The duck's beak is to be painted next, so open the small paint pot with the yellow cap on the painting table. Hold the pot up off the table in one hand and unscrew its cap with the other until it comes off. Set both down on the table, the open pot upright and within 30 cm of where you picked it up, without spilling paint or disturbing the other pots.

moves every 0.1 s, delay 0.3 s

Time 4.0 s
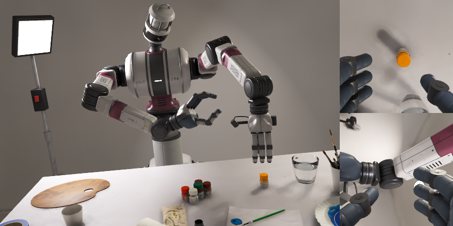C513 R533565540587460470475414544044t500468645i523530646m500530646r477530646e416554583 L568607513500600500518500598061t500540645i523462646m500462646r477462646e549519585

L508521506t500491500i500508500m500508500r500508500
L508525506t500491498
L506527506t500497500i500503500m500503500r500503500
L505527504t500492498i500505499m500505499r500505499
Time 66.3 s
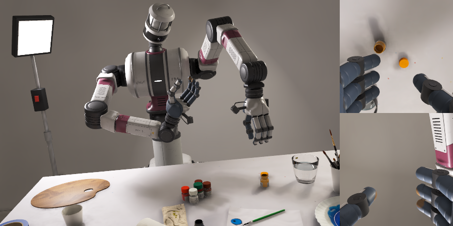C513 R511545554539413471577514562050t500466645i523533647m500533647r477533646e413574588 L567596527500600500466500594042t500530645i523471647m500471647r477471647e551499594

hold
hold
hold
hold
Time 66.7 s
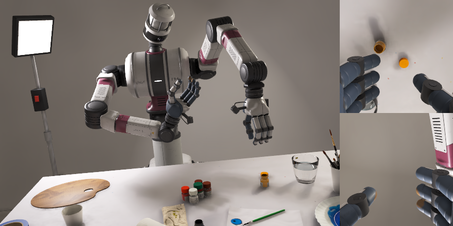C513 R511545555539413471577514562050t500466645i523533647m500533647r477533646e413574588 L567596527500600500466500594042t500530645i523471647m500471647r477471647e551499594

hold
hold
hold
hold
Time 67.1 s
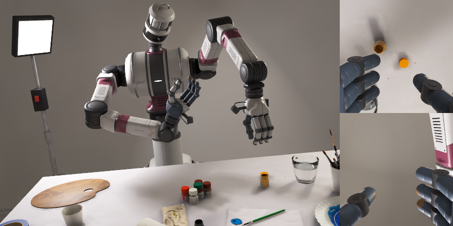C513 R511545555539413471577514562050t500466645i523533647m500533647r477533646e413574588 L567596527500600500466500594042t500530645i523471647m500471647r477471647e551499594

hold
hold
hold
hold
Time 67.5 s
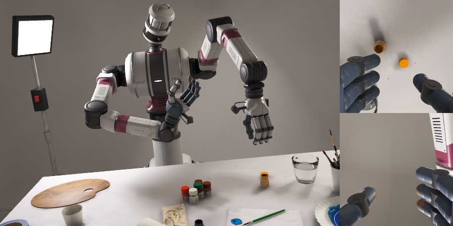C513 R511545555539413471577514562050t500466645i523533647m500533647r477533646e413574588 L567596527500600500466500594042t500530645i523471647m500471647r477471647e551499594

done
